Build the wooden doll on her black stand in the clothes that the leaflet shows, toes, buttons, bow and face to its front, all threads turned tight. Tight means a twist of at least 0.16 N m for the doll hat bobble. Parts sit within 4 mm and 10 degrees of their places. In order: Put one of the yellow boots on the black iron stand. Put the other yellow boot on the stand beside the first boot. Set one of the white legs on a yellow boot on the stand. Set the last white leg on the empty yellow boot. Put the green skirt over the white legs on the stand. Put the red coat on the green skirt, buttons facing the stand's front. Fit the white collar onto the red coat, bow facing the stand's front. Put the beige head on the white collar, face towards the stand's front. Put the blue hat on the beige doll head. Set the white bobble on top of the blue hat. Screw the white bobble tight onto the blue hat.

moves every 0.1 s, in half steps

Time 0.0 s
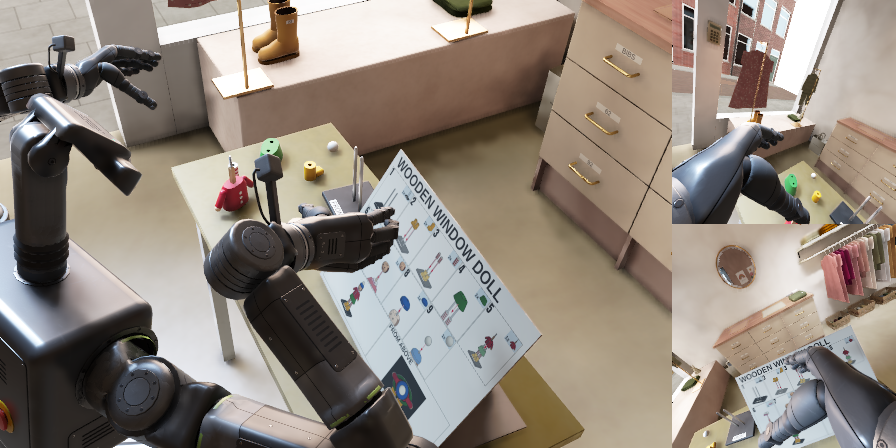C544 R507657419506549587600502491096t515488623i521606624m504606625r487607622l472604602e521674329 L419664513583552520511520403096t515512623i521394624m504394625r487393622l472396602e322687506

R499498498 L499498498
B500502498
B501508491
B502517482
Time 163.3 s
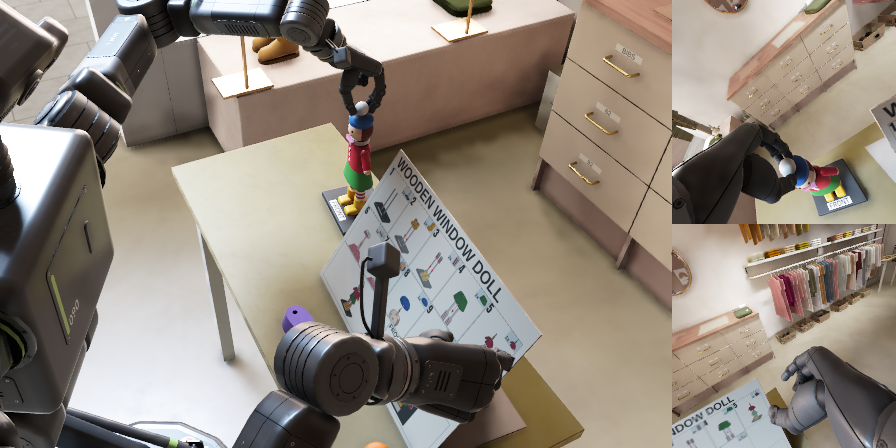C544 R540651360529565570592500462024t515520624i515574625m506543574r490540566l479539560e460653277 L514678515500600500407500463019t515470624i523436626m507437624r490458557l478458551e418642531

L499498498500604500500t501490497r499499499
L499498498499602498500
L498498496502602499500t500491498r499499499
L498498496502602499500
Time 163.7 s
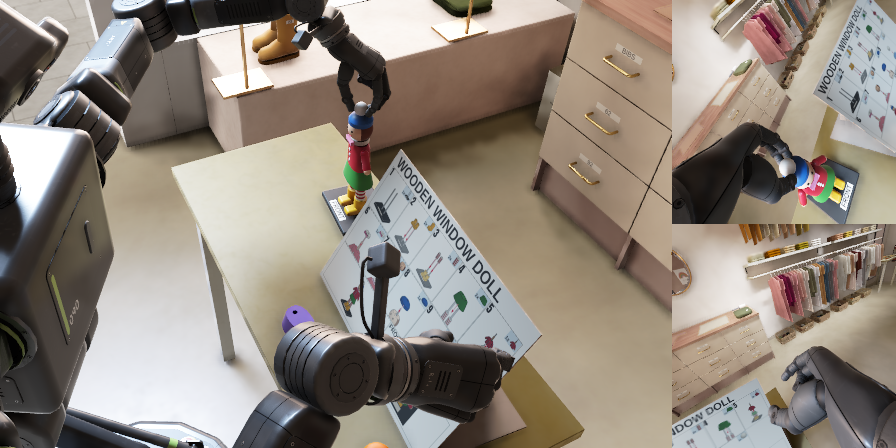C544 R540651360529565570592500462024t515520624i515574625m506543574r490540566l479539560e461653277 L514678515500600500406500533019t515470624i523436626m507437624r490458556l478458551e417643531

L498498496500604500500
L498498496500608500500t501490497e573458480
L497498495499612498500
L498496496499612498500
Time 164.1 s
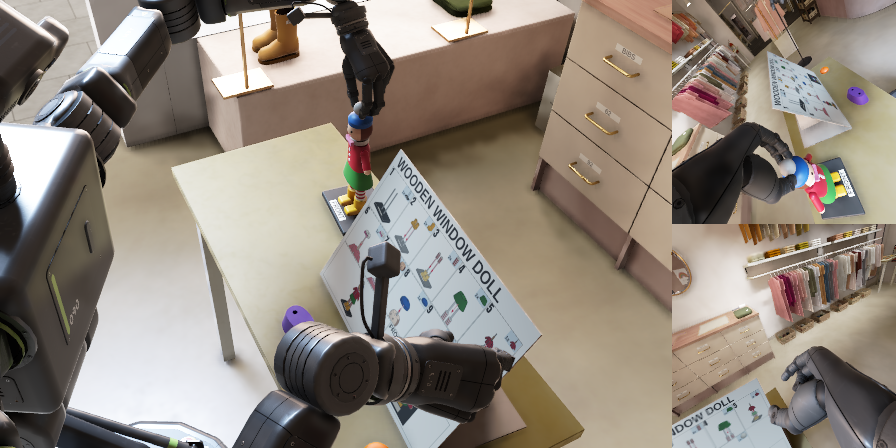C544 R540651360529565570592500462024t515520624i515574625m506543574r490540566l479539560e460653277 L514678515500600500453500588019t515471624i523436625m507437624r490457556l478458551e431636527

L498498496500612500500
L498498496502612499500e614480442
L495498496500602500500
L495496496500582500500t501489497
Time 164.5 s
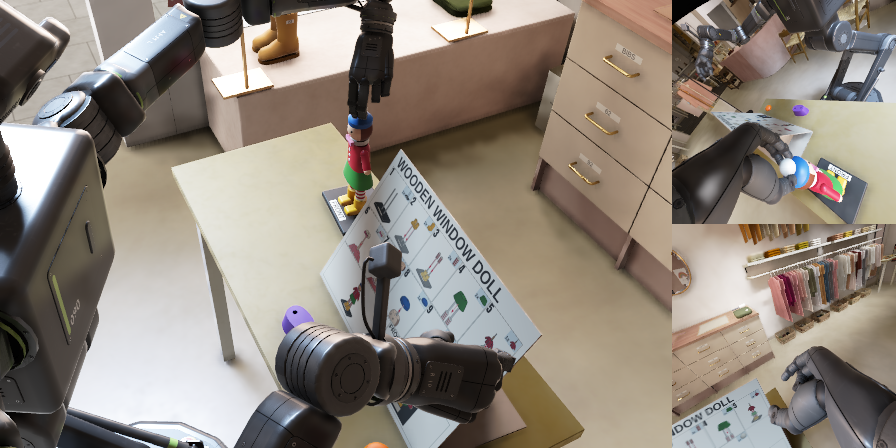C544 R540651360529565570592500462024t515520624i515574625m506543574r490540566l479539560e460653277 L514678514500600500526500597019t515471624i523436625m507437624r490457556l478458551e452632517

Re499500498 L496498497500564500500e556480455
L496498500503540501500
hold
Lt501491498i499506498
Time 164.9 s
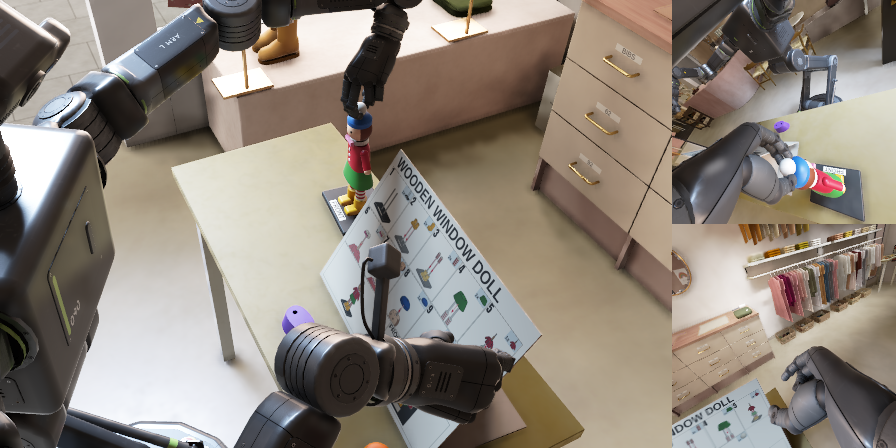C544 R540651360529565570592500462024t515520624i515574625m506543574r490540566l479539560e460653277 L514678514500600500554500584019t515470624i523436625m507437625r490457556l478458551e459630511

Lt501493499i500505499m499502499
hold
Lt501496499i500502499m500501499
Lt500499500i499500500m501500500
L499498498500494500500t500501500i499499500m501499500
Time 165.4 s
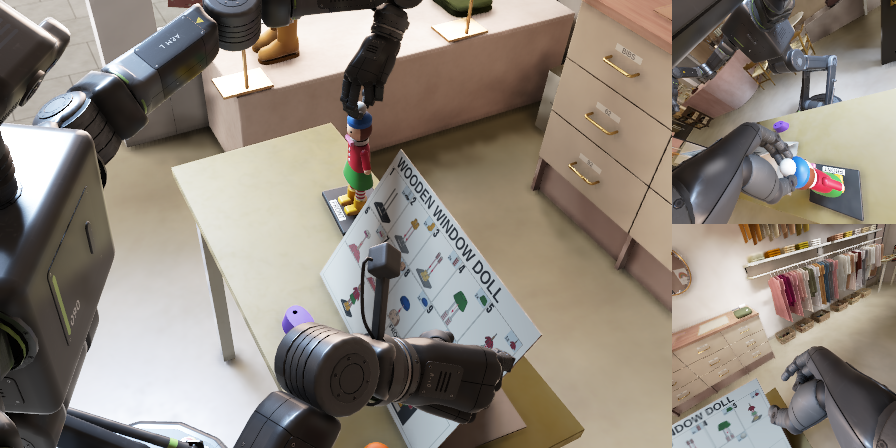C544 R540651360529565570592500462024t515520624i515574625m506543574r490540566l479539560e460653277 L514678514500600500554500584020t515472624i524436625m506437624r490457556l478458551e459630511

L499498498500486500500i500498500m500498500
L497498499500460500500t500502499i500498500m500497500
L496496497499426498500t500502499i500497500m500497500
L497498499499400498500t500505500i500495500m500495501r500500503l501502502
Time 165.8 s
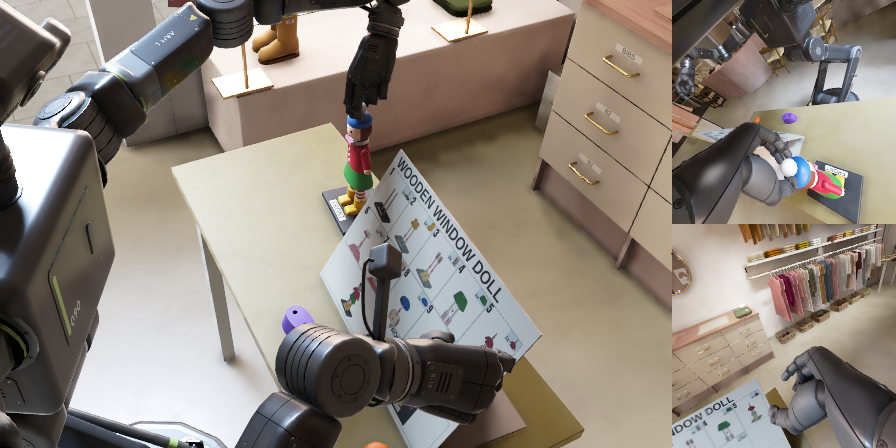C544 R540651360529565570592500462024t515520624i515574625m506543574r490540566l479539560e460653277 L514678514500600500538500593024t515474624i523434626m507434624r490457556l478458551e453630516

L497496499500390500500t500505500r500501504l501503503
L497496499500390500500t500503501r500502507l500501504
L499496498499388498500t500500501l500501503
L499496498499390498500t500499500m500499500r500500504
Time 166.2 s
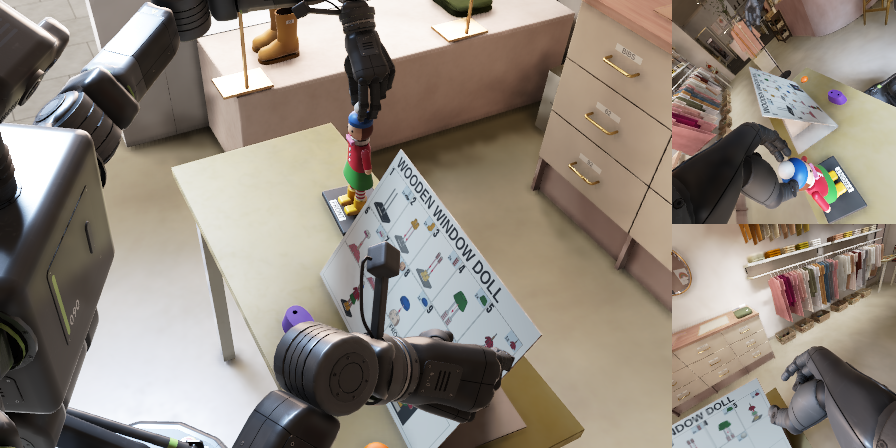C544 R540651360529565570592500462024t515520624i515574625m506543574r490540566l479539560e460653277 L514678515499600501455499589033t515478625i524429625m507430625r490459562l478460555e431635527

L499496498499394498500r500500502l500500502
L501496497499396498500r500500502l501500502
L498496496499398498500r500500502
L498496496499400498500l501500502
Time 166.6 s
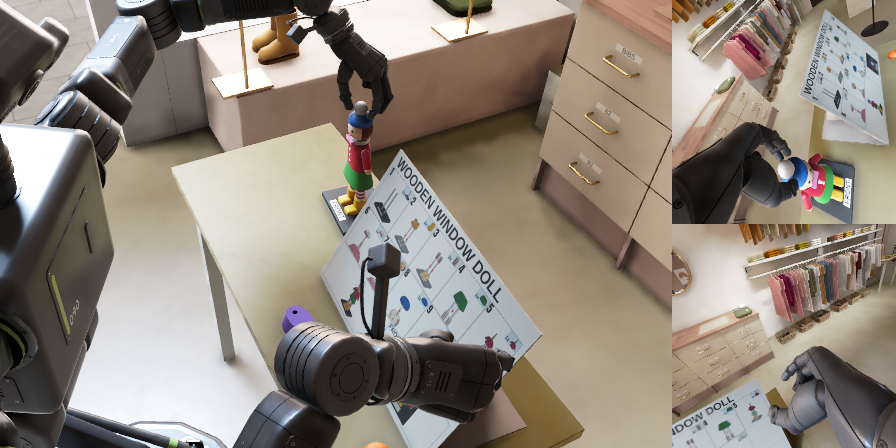C544 R540651360529565570592500462024t515520624i515574625m506543574r490540566l479539560e460653277 L514678515499600500407500536033t515477624i524429625m507429625r490459565l479461557e417643531

L499496498500400500500r500500501
L500498500500400500500l500500502
L500496500500396500500
L499496498500392500500e545464490
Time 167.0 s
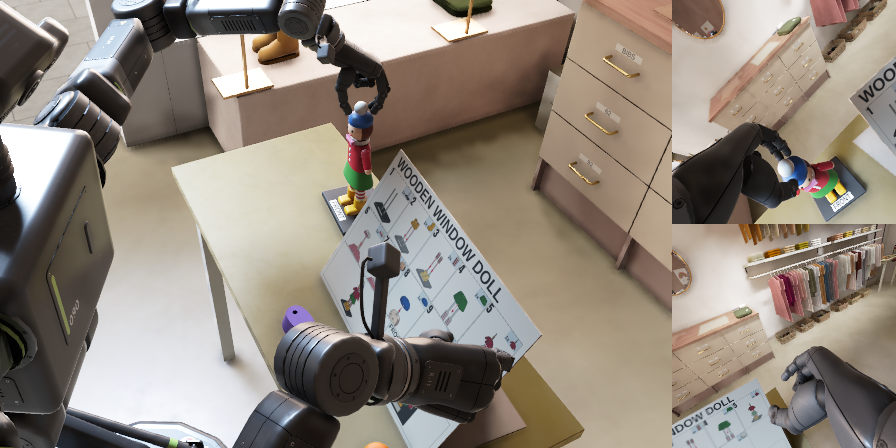C544 R540651360529565570592500462024t515520624i515574625m506543574r490540566l479539560e460653277 L514678515500600500403500477033t515477624i524429625m507429625r490459566l479461559e417643531

L499498498500388500500
L500496500501388502500e580442476
L498500501501388502500
L498496501501388502500e588442461
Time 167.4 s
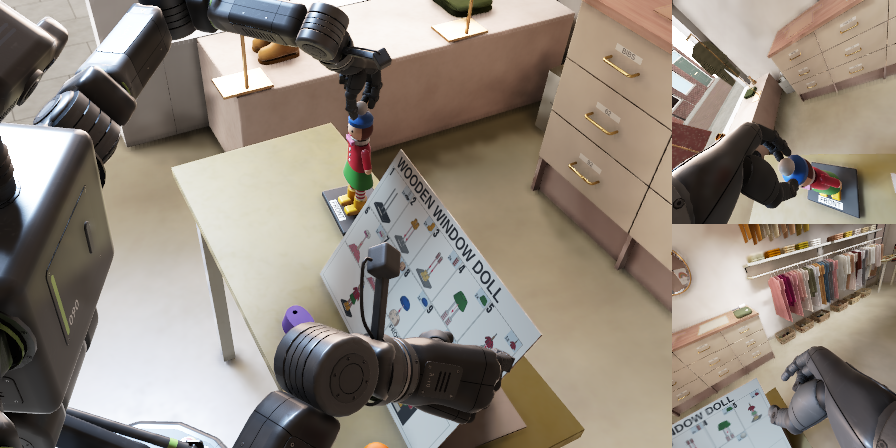C544 R540651360529565570592500461024t515520624i515574625m506543574r490540566l479539560e460653277 L514678515501600499455500411033t515477624i524429625m507429625r490459566l478461560e431633527

L497498499501388502500
L497496499501388502500e588454447
L496498497499390503500
L496496497500388500500e572478449
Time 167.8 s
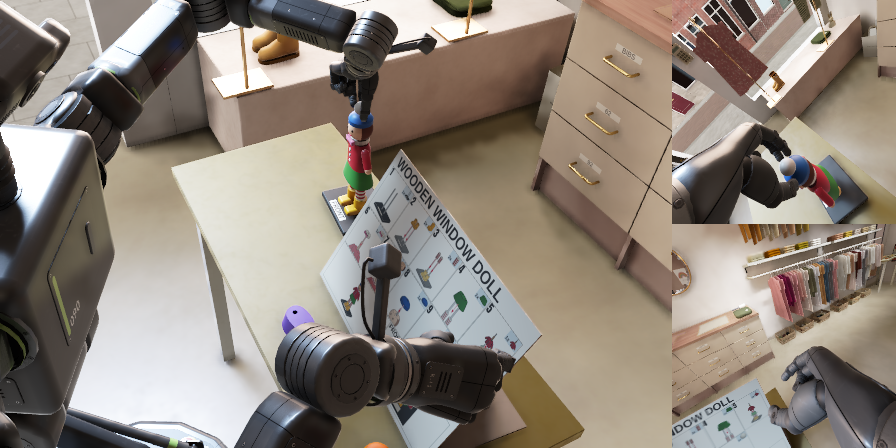C544 R540651360529565570592500461024t515520624i515574625m506543574r490540566l479539560e461653277 L514678515500600500521500402033t515477624i524429625m507429625r490459566l478461560e448625517

L496498497500390500500e566472445
L497498499500394500500e557462441
L497496499500402500500e548470445
L497496499500420500500e539480455
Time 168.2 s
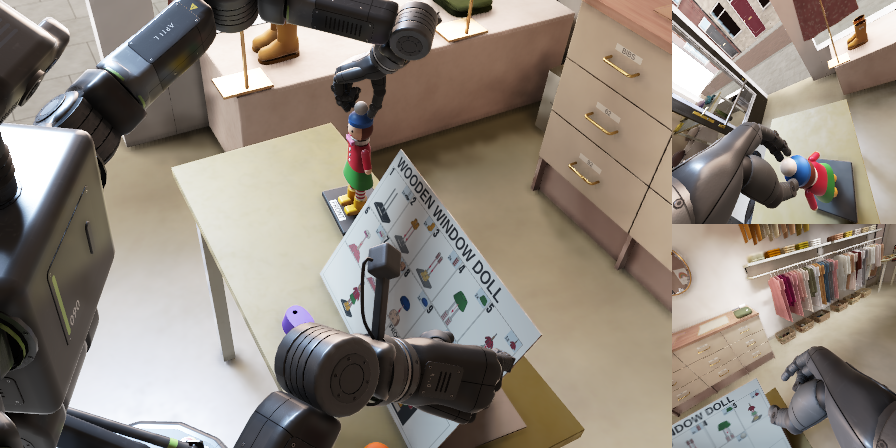C544 R540651360529565570592500462024t515520624i515574625m506543574r490540566l479539560e460653277 L514678515500600500582500443033t515477624i524429625m507429625r490459566l478461560e459619506

L497496499500452500500
hold
hold
hold
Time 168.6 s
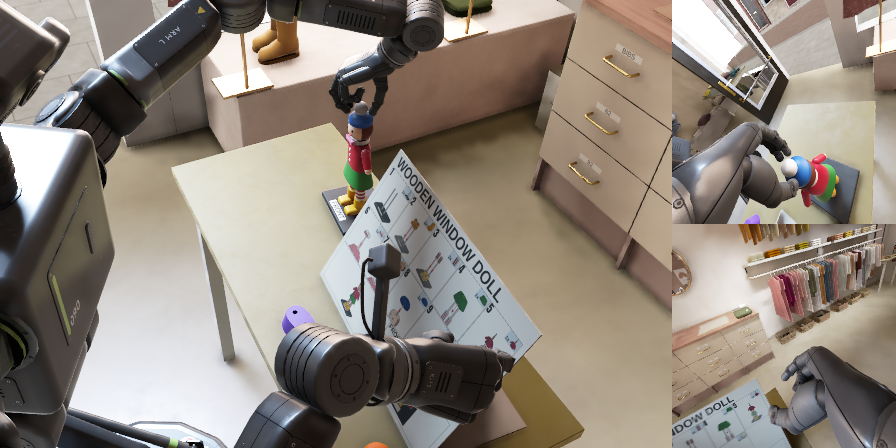C544 R540651360529565570592500462024t515520624i515574625m506543574r490540566l479539560e460653277 L514678515500600500595500470033t515477624i524429625m507429625r490459566l478461560e462618503

hold
L497494499t500495500i500505500m500505500
L497490499e502492495
Li500505500m500505500
